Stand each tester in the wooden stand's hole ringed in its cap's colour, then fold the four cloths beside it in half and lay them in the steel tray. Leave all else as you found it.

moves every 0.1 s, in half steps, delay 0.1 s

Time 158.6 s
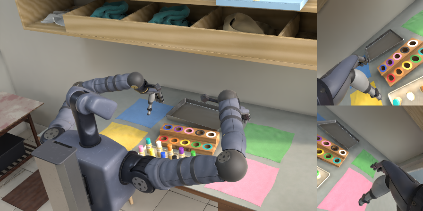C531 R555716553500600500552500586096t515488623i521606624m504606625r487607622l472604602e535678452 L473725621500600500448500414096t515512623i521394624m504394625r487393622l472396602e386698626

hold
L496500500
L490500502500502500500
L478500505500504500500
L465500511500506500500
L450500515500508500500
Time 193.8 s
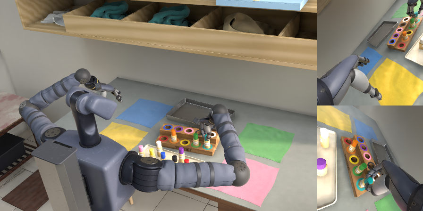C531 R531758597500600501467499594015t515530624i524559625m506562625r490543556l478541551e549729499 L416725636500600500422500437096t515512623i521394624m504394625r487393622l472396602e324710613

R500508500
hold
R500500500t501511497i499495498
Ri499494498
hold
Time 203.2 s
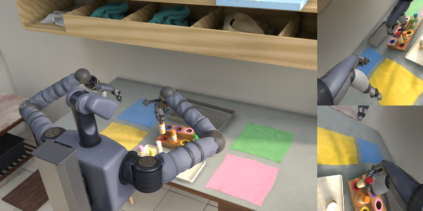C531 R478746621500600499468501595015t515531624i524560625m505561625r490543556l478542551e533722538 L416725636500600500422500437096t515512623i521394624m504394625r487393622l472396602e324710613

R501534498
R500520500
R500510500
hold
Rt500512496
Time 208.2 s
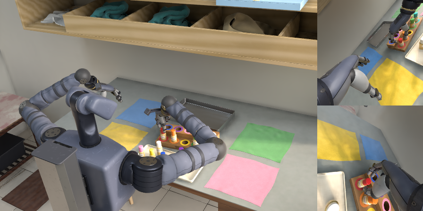C531 R479755621500600500468500595038t515520624i524573625m506573625r490540566l479539559e534728536 L416725636500600500422500437096t515512623i521394624m504394625r487393622l472396602e324710613

R489456471
R481474445
R476490426
R474500421
R472502420
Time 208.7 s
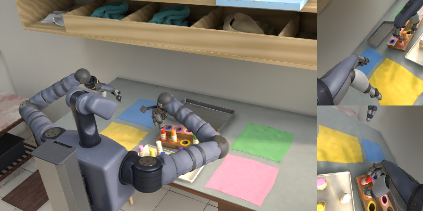C531 R475747610500600500468500595038t515520624i524573625m506573625r490540566l479539559e537725533 L416725636500600500422500437096t515512623i521394624m504394625r487393622l472396602e324710613

R472502420e517496471
R472504420
R474508421
R477518433
R485536456
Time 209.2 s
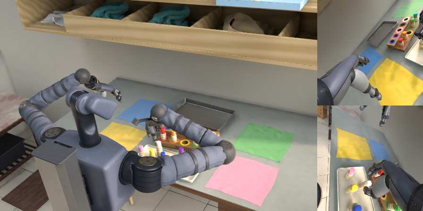C531 R467748587500600501468500595038t515520624i524573625m506573625r490540566l479539559e541726525 L416725636500600500422500437096t515512623i521394624m504394625r487393622l472396602e324710613

R492546479
R497544492
R501534498
R500522500
R500512500
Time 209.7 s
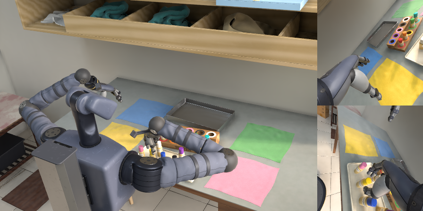C531 R465758581500600500468500595038t515520624i524573625m506573625r490540566l479539559e542732521 L416725636500600500422500437096t515512623i521394624m504394625r487393622l472396602e324710613

hold
hold
hold
Rt500507500i500493500m500493500
Rt500511500i500489500m500488500
Rt500511500i500489500m500488500
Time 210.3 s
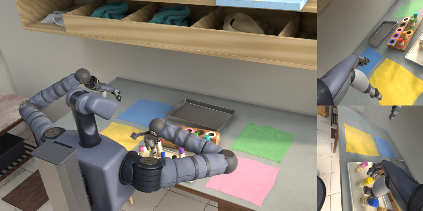C531 R465760581500600500468500595031t515523624i524569625m506569625r490540566l479539559e542733520 L416725636500600500422500437096t515512623i521394624m504394625r487393622l472396602e324710613

Rt500509500i500495500m500495500
Rt500498500
Rt500502499i499499499m500497498r500500499
Rt501507497i499496498m499494497r500500497l500500498
Rt501513496i499494498m499493497
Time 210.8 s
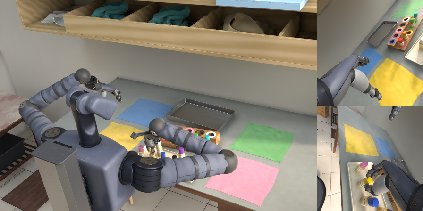C531 R465760581500600500468500595018t515529624i524561625m506562625r490540566l479539559e542733520 L416725636500600500422500437096t515512623i521394624m504394625r487393622l472396602e324710613

Ri499495499r500500497l501500497
Rt500507499i499497500m500496499r500500497
Rl501501498
Rr500500497l500500498
Rt500508498i500495499m500494498l500500498
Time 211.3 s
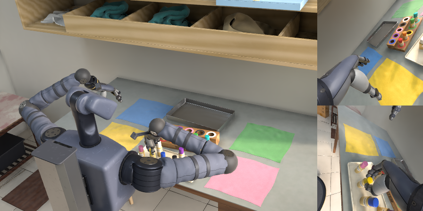C531 R465760581500600500468500595016t515530624i523561625m506561625r490540561l479540555e542733520 L416725636500600500422500437096t515512623i521394624m504394625r487393622l472396602e324710613

Rt500509498r500500497l500500498
hold
R500498500r500501498l500501498
R500492500
R500484500
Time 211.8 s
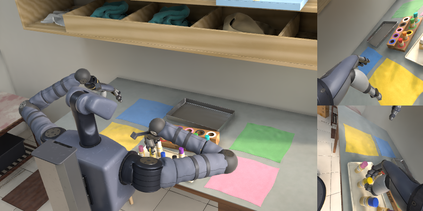C531 R465759581500600500468500595015t515530624i524560625m506561625r490541558l479540552e542733520 L416725636500600500422500437096t515512623i521394624m504394625r487393622l472396602e324710613

R500472500r499501499l500501499
R498458499
R498446499t500511497m500494498
R500434500t501512496i499495498m500493498r500501499
R500422500t501514496i499494498m500493497
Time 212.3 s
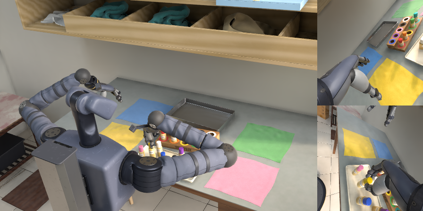C531 R465748581500600500468500595015t515530624i524560625m506561625r490542557l478541551e542727523 L416725636500600500422500437096t515512623i521394624m504394625r487393622l472396602e324710613

R506420505r500501499
R521428516t501513496m500492497
R542448529
R561476540
R571496547e511504476
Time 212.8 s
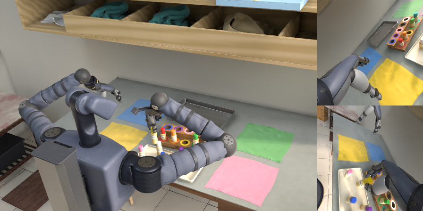C531 R472730586500600500468500595015t515531624i524559625m507561626r490543556l478542551e542717526 L416725636500600500422500437096t515512623i521394624m504394625r487393622l472396602e324710613

R572506550e511504476
R572506550e508508482
R572504550
R570504549
R570506549
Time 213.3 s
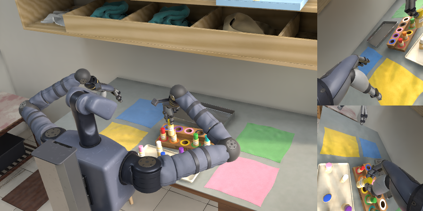C531 R492732600500600499468500595015t515531624i524559625m507561626r490543556l478542551e544719521 L416725636500600500422500437096t515512623i521394624m504394625r487393622l472396602e324710613

R565518542
R549542533
R532560521
R514564508
R504558502t501511497i498495498m499493497r500501500
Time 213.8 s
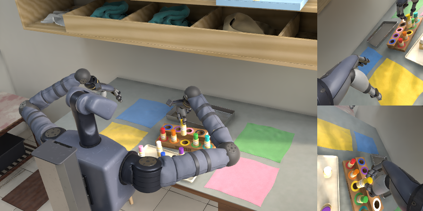C531 R505742609500600499468500595015t515531624i524559625m507561626r490543556l478542551e544723520 L416725636500600500422500437096t515512623i521394624m504394625r487393622l472396602e324710613

R498548499t501508498i499496499m499494498
R498534499
R500520500t501509498
R500512500
hold
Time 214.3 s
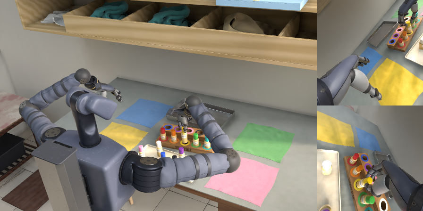C531 R505752609500600500468500595015t515530624i524560625m506561626r490543556l478542551e544729518 L416725636500600500422500437096t515512623i521394624m504394625r487393622l472396602e324710613

hold
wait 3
R500500500
R501500503
R501504503
R500506500
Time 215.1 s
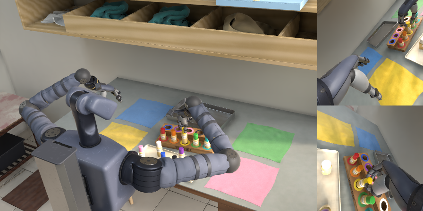C531 R505753610500600500468500595015t515530624i524560625m506561626r490543556l478542551e544730518 L416725636500600500422500437096t515512623i521394624m504394625r487393622l472396602e324710613

R500508500
R500508500
R500508500
R500508500
R500508500
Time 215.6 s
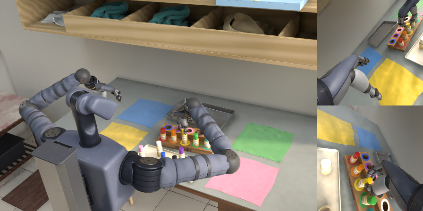C531 R505755610500600500468500595015t515530624i524560625m506561626r490543556l478542551e543731517 L416725636500600500422500437096t515512623i521394624m504394625r487393622l472396602e324710613

R501508498
R501508498
R500508500
R500508500e501498498
R500508500e501498498
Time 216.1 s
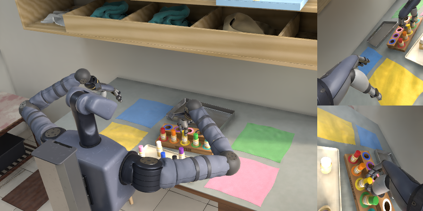C531 R505757610500600500468500595015t515530624i524560625m506561626r490543556l478542551e543732517 L416725636500600500422500437096t515512623i521394624m504394625r487393622l472396602e324710613

R500508500e501500498
R500508500t499509497
R500506500
Rt500511497i499495498m500494497
R500506500t501513497m500493497
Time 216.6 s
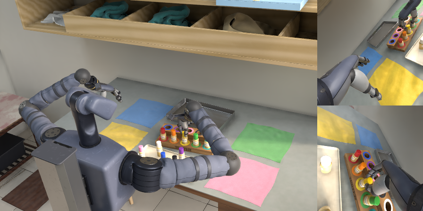C531 R505759610500600500468500595015t514530624i524559625m506560626r490543556l478542551e544732516 L416725636500600500422500437096t515512623i521394624m504394625r487393622l472396602e324710613

Rt501514496i499495498
R500500500
hold
hold
hold
R500500500
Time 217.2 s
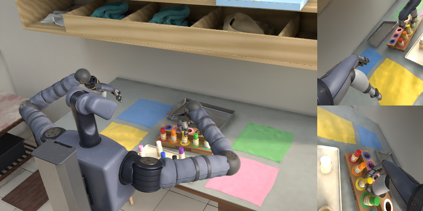C531 R505759610500600500468500595015t515530624i524559625m506560626r490543556l478542551e544732516 L416725636500600500422500437096t515512623i521394624m504394625r487393622l472396602e324710613

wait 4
Rt500507498i499497499m500496498
Rt500499500i500499500m500499500
Rt500498500i500502500m500501500
Rt500498500i500503500m500503500
Rt500497500i500504500m500504500
Rt500493500i500509500m500511500r500499502l500499501
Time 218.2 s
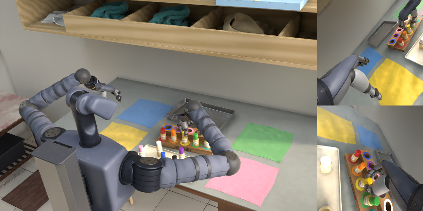C531 R505759610500600500468500595019t514527624i524561625m506562626r490543556l478542551e544732517 L416725636500600500422500437096t515512623i521394624m504394625r487393622l472396602e324710613

Rt500492500i500511500m500511500r500500504l501497503
Rt501495500r500499504l501498505
Rr500497504
Rr500497504
Rr500499504l500500502
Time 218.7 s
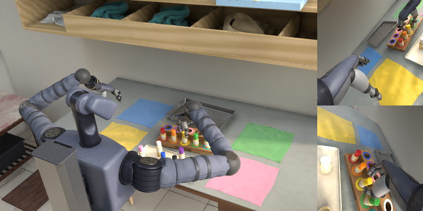C531 R505759610500600500468500595038t515520624i524573625m506574626r490542561l479539555e544732516 L416725636500600500422500437096t515512623i521394624m504394625r487393622l472396602e324710613

Rr500501503
Rr500500502l500500502
Rr500500502l500500502
hold
R500498500
R501496498
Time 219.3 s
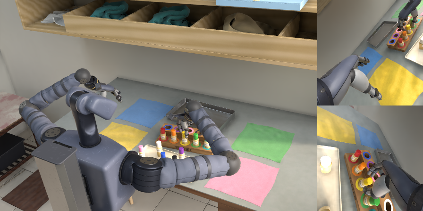C531 R505759610500600500468500595039t515520624i524573625m506574626r490540566l478539559e544732516 L416725636500600500422500437096t515512623i521394624m504394625r487393622l472396602e324710613

R501486498
R500472500
R493460497
R482452492
R463458484
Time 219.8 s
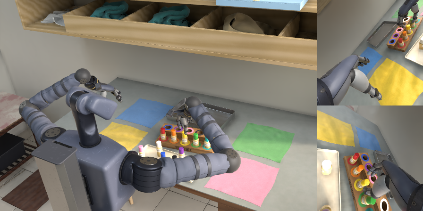C531 R504752609500600500468500595039t515520624i524573625m506574626r490540566l478539559e544729517 L416725636500600500422500437096t515512623i521394624m504394625r487393622l472396602e324710613

R442478474
R425494467
R420502464
R420506462
R422508463
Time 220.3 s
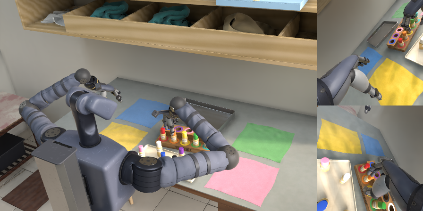C531 R486748601500600500468500595039t515520624i524573625m506574626r490540566l478539559e543728520 L416725636500600500422500437096t515512623i521394624m504394625r487393622l472396602e324710613

R434518471
R456536481
R476546489e496518498
R492544494
R499534497
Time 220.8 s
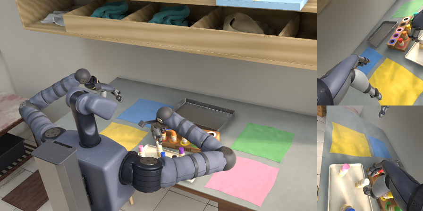C531 R474756595500600500468500595039t515520624i524573625m506574626r490540566l478539559e541731523 L416725636500600500422500437096t515512623i521394624m504394625r487393622l472396602e324710613

R500522500
R502512501
hold
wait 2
Rt500508500i500493500m500491499
Rt500512500i500489500m500487499
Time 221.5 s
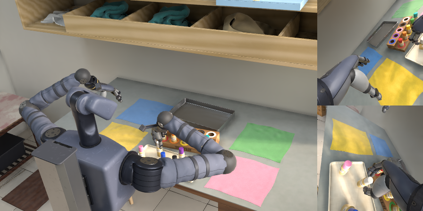C531 R474760595500600500468500595039t515520624i524573625m506574626r490540566l478539559e541734522 L416725636500600500422500437096t515512623i521394624m504394625r487393622l472396602e324710613

Rt500511500i500489500m500487499
Rt500508500i500496500m500495500
Rt500498500i500496500m500501500
Rt500503499i499499500m500498499
Rt500508497i499497499m500495498r500500497l501500498
